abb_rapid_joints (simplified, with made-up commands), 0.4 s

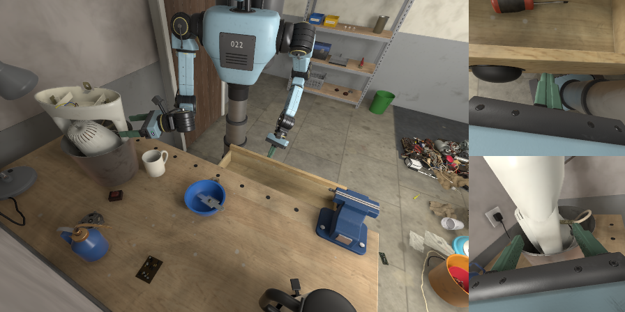R joints 15 0 -20 101 -81 -103 65, 435 -325 412, 20 -97 -15, -98 -20 0, 84. L joints -55 12 -4 113 -152 26 -35, 119 213 83, 51 -26 -82, -44 -90 0, 0. Torso joints 467. Camera 969 153 882, -71 -11 -70, -20 98 5
T_ROB_R: MoveAbsJ [15.4,-0.3,-20.5,101.0,-81.3,-103.2,65.5], v10, fine, tool0;
T_ROB_R: g_MoveTo 84.2;
T_ROB_L: MoveAbsJ [-54.6,11.7,-3.7,113.0,-152.4,25.7,-35.2], v10, fine, tool0;
T_ROB_L: g_MoveTo 0.0;
Set_torso [467.5];

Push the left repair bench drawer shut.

T_ROB_R: MoveAbsJ [14.5,-0.1,-16.3,101.3,-80.6,-99.0,65.4], v80, fine, tool0;
T_ROB_L: MoveAbsJ [-54.4,10.9,-3.0,113.1,-151.5,26.4,-36.6], v10, fine, tool0;
